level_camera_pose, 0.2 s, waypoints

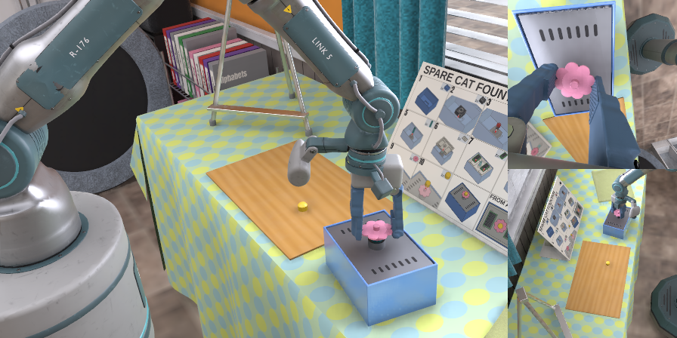R 120 601 805, -9 100 0, -99 -9 10, 53. Camera 726, -6 49 87, 99 13 0
R530650451491600500401491510053

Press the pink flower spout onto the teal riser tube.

R530651451491600500401491510068
